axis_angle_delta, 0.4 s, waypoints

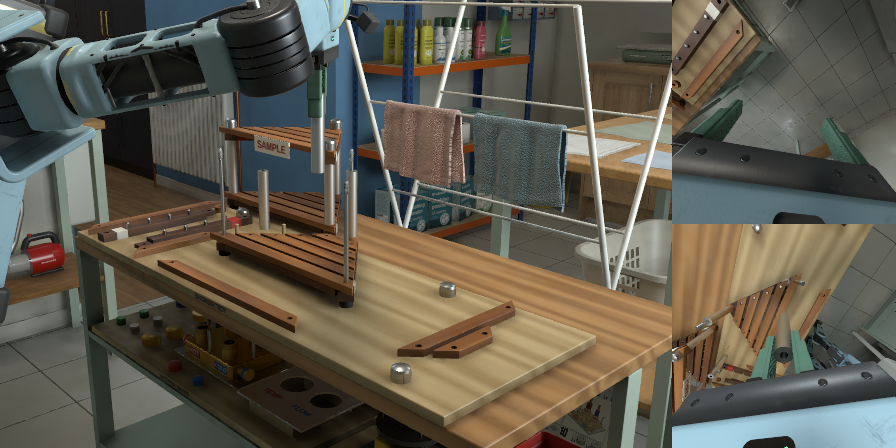R 453 -385 322, 0 1 -100, -86 -51 0, 20. L 408 368 273, 0 1 -100, -50 87 0, 110. Base. Camera -451 -1232 510, 71 64 -29, 67 -75 0

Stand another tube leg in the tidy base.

right position: -2.0 -5.8 2.0; rotation: -0.05 0.05 -1.00 6.5; gripper: 0.0
left position: 0.0 0.0 0.0
base: 0.0 0.0 0.0
